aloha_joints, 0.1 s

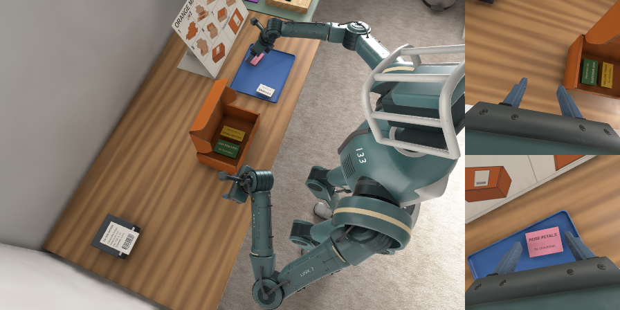R joints 57 55 -58 71 60 -65 28, 600 -456 46, 41 -11 -91, -24 -97 1, 85. L joints 48 46 -49 128 44 -99 59, 454 188 137, 50 -1 -86, -1 -100 0, 60. Torso joints 374. Base. Camera 266 474 1171, 20 -35 -91, -93 -37 -6
[0.832, 0.803, -0.852, 2.234, 0.760, -1.722, 1.037, 0.54, 0.998, 0.958, -1.019, 1.235, 1.046, -1.138, 0.484, 0.77, 0.374, 0.000, 0.000, 0.000]

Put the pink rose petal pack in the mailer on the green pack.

[0.832, 0.803, -0.852, 2.235, 0.760, -1.721, 1.037, 0.54, 0.965, 0.942, -1.023, 1.209, 1.032, -1.093, 0.485, 0.77, 0.374, 0.000, 0.000, 0.000]
